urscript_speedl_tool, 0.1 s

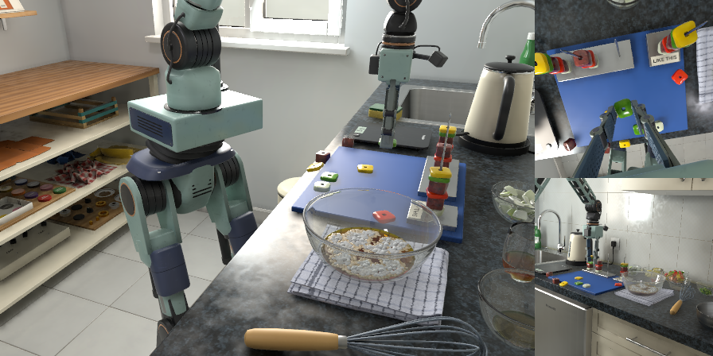R 258 319 939, 0 100 0, -30 0 -95, 34. Base. Camera 442, 0 41 91, 100 0 0

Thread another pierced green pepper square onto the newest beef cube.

speedl(in_tool([0.168, -0.079, -0.152, -0.01, -0.02, 0.11]), a=5)
rq_move(197)
set_base([0.000, 0.000, 0.00])
